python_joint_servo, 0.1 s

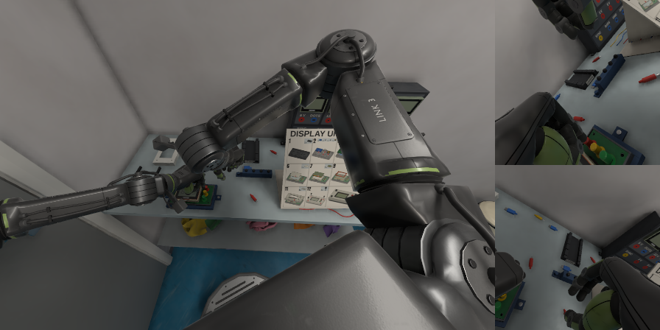R joints 109 23 -108 124 75 -100 139, 403 -101 202, 0 0 -100, 76 -65 0, 19, tips 15 30 124, 24 64 125, 6 64 125, -10 41 66, -22 39 59. L joints 88 30 -116 104 35 -20 57, 471 -25 80, 13 -22 -97, -52 82 -25, 0, tips 21 -44 80, 18 -48 125, 6 -44 74, -10 -40 66, -23 -38 60. Torso joints 434. Base. Head -25 49. Camera 94 -32 599, 59 -27 -76, -42 -91 0
right.servo_j([1.903, 0.405, -1.877, 2.167, 1.306, -1.749, 2.429])
right.gripper.move(0.019)
right.move_thumb(0.015, 0.030, 0.124)
right.move_index(0.024, 0.064, 0.125)
right.move_middle(0.006, 0.064, 0.125)
right.move_ring(-0.010, 0.041, 0.066)
right.move_little(-0.022, 0.039, 0.059)
left.servo_j([1.533, 0.525, -2.023, 1.819, 0.602, -0.348, 0.993])
left.gripper.move(0.000)
left.move_thumb(0.021, -0.044, 0.080)
left.move_index(0.018, -0.048, 0.125)
left.move_middle(0.006, -0.044, 0.074)
left.move_ring(-0.010, -0.040, 0.066)
left.move_little(-0.023, -0.038, 0.060)
torso.move(0.434)
base.move(0.000, 0.000, 0.000)
head.move(-0.436, 0.864)

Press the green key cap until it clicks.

right.gripper.move(0.018)
right.move_index(0.024, 0.064, 0.126)
right.move_ring(-0.010, 0.040, 0.066)
right.move_little(-0.021, 0.039, 0.059)
left.servo_j([1.501, 0.550, -2.006, 1.843, 0.567, -0.365, 0.994])
left.move_middle(0.006, -0.043, 0.074)
left.move_ring(-0.010, -0.040, 0.067)
head.move(-0.434, 0.863)
